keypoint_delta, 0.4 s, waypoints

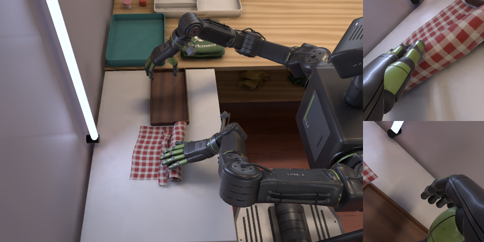R -68 932 981, 1 100 -1, -98 1 -19, 74, tips 15 2 125, 21 91 125, 4 91 125, -13 91 121, -28 93 108. L 33 1078 693, -13 99 0, 99 13 -4, 30, tips 56 -104 75, 27 -143 97, 4 -153 102, -18 -144 98, -40 -123 86. Base. Camera 1085, 0 78 63, 100 0 0

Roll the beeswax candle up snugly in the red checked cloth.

R500500500496499499505499501t500500500i500500500m500500500r500500500l500500500 L474517500491499500500499500t500500500i500500500m500500500r500500500l500500500
